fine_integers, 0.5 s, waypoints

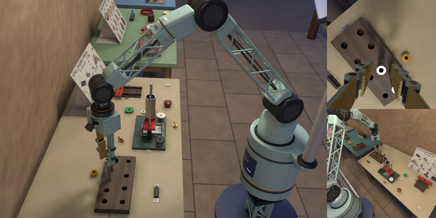R 861 55 168, 0 0 -100, 49 -87 0, 44. Base. Camera 932 1166 1185, -22 -79 -57, -97 24 4
86146,5538,16830,30371,7992,-84,4388,0,0,0

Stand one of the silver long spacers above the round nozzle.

86089,5559,13783,30361,7989,-19,4389,6,10,-1
